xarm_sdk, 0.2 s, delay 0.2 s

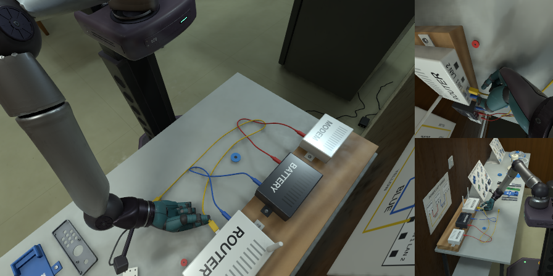R 518 -284 61, 73 69 0, 0 0 -100, 11, tips 15 28 124, 15 65 125, 7 43 73, -10 40 63, -21 39 59. Base. Camera 621 -338 621, -38 37 -85, 77 63 -7
arm.set_servo_cartesian([518.5, -283.9, 60.5, -90.1, 0.1, -46.5])
arm.set_gripper_position(94)
arm.move_thumb(15.0, 28.5, 124.1)
arm.move_index(14.9, 65.1, 125.3)
arm.move_middle(6.7, 43.1, 72.8)
arm.move_ring(-9.5, 40.3, 63.2)
arm.move_little(-21.0, 39.0, 58.9)
base.move(0.0, 0.0, 0.0)

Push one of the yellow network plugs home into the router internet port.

arm.set_servo_cartesian([517.9, -280.6, 60.5, -90.1, 0.1, -46.4])
arm.set_gripper_position(19)
arm.move_thumb(15.1, 34.3, 124.2)
arm.move_index(16.0, 57.8, 125.5)
arm.move_middle(5.8, 43.0, 74.3)
arm.move_ring(-9.5, 40.2, 66.0)
arm.move_little(-20.9, 39.1, 59.7)
